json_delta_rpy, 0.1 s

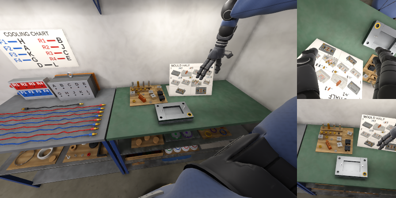R 521 -731 288, 0 0 -100, 0 100 0, 152, tips 0 -91 177, 15 89 178, -15 89 178. Base. Head -27 40. Camera 128 -49 610, 68 -34 -65, -45 -89 -1

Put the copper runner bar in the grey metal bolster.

{"arm": {"position": {"x": 11.3, "y": 17.8, "z": 2.0}, "grip": 0.89}}
